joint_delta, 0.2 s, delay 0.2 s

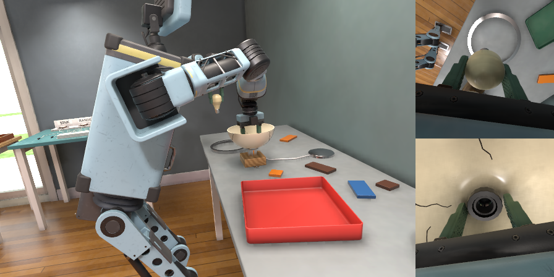R joints 127 -13 -123 73 -63 62 164, 462 109 109, 0 1 -100, 100 1 0, 62. L joints 131 77 -94 117 -79 101 -37, 396 396 269, -1 0 -100, 98 22 -1, 55. Torso joints 445. Base. Camera 26 -936 438, 21 94 -26, 96 -25 -10

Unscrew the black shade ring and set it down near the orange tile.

R500499500499499501496487 L500500500500500500500495 B500500500
